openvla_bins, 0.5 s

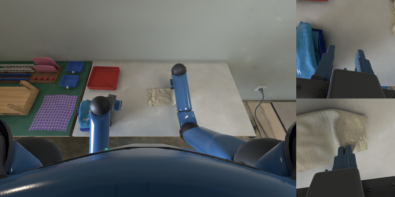R 205 -53 842, 19 43 88, 98 -10 -17, 2. L -183 26 693, 0 0 100, 98 19 0, 42. Base. Camera 813, 0 -47 -88

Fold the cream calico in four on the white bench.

91 124 118 134 148 116 8 128 128 128 128 128 128 113 128 128 128
